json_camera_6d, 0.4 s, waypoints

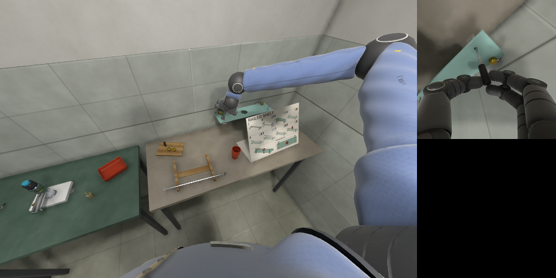R 113 -198 934, 1 -6 100, -89 -46 -2, 5, tips 0 -17 159, 15 12 160, -15 9 159. Base. Camera 790, 0 -68 -74
{"arm": {"position": [0.113, -0.198, 0.934], "rotation": [-0.463, 0.885, 0.053, -0.886, -0.463, -0.018], "gripper": 0.005, "thumb": [0.000, -0.017, 0.159], "index": [0.015, 0.012, 0.160], "middle": [-0.015, 0.009, 0.159]}, "base": [0.000, 0.000, 0.000]}

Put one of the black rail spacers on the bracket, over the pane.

{"arm": {"position": [0.113, -0.177, 0.957], "rotation": [-0.463, 0.885, 0.053, -0.886, -0.463, -0.018], "gripper": 0.001, "thumb": [0.000, -0.015, 0.158], "index": [0.015, 0.008, 0.158], "middle": [-0.015, 0.010, 0.159]}, "base": [0.000, 0.000, 0.000]}
